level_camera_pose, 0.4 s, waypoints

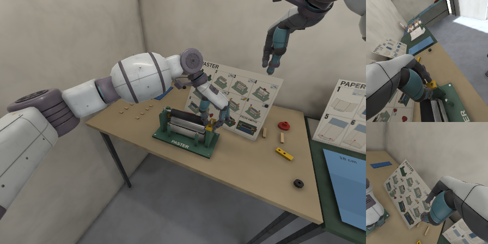R 287 190 508, 0 100 0, 14 1 99, 19, tips 21 31 154, 23 87 156, 8 54 96. L 118 413 470, -1 100 -2, -94 0 35, 18, tips 22 -37 153, 34 -75 155, 10 -77 154. Base. Head 8 41. Camera 1356, 0 66 75, 100 0 0
R572547377500600500514501599019t500500500i500500500m500500500 L529603367499600498406500535018t500500500i500500500m500500500 B500500500 E500500

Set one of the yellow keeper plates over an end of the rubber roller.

R572547377500600500514501599117t500456498i510542498m501569558 L529603367499600498406500535003t503474492i498514495m499511495
